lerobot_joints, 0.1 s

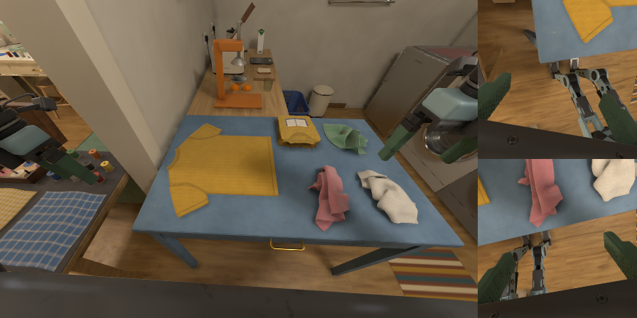R joints 114 63 -62 114 -78 115 -126, 420 -333 1102, 0 0 -100, -1 -100 0, 110. L joints 79 82 -38 117 109 -98 21, 380 378 1036, -3 -30 -95, -28 -91 30, 110. Torso joints 426. Base. Head 3 48. Camera 182 4 1333, 67 3 -74, 5 -100 0
{"right_j1.pos": 114.0, "right_j2.pos": 63.3, "right_j3.pos": -61.7, "right_j4.pos": 113.9, "right_j5.pos": -78.0, "right_j6.pos": 115.1, "right_j7.pos": -126.3, "right_grip.pos": 100, "left_j1.pos": 79.3, "left_j2.pos": 81.9, "left_j3.pos": -38.1, "left_j4.pos": 117.1, "left_j5.pos": 109.3, "left_j6.pos": -98.1, "left_j7.pos": 20.6, "left_grip.pos": 100, "t1.pos": 426.2, "forward.pos": 0.0, "left.pos": 0.0, "turn_left.pos": 0.0, "pan.pos": 3.0, "tilt.pos": 48.0}

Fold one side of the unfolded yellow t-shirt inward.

{"right_j1.pos": 114.0, "right_j2.pos": 63.3, "right_j3.pos": -61.7, "right_j4.pos": 113.9, "right_j5.pos": -78.0, "right_j6.pos": 115.0, "right_j7.pos": -126.3, "right_grip.pos": 100, "left_j1.pos": 89.0, "left_j2.pos": 75.2, "left_j3.pos": -48.7, "left_j4.pos": 117.7, "left_j5.pos": 107.9, "left_j6.pos": -97.2, "left_j7.pos": 19.7, "left_grip.pos": 100, "t1.pos": 426.2, "forward.pos": 0.1, "left.pos": -0.2, "turn_left.pos": 0.0, "pan.pos": 3.0, "tilt.pos": 48.0}
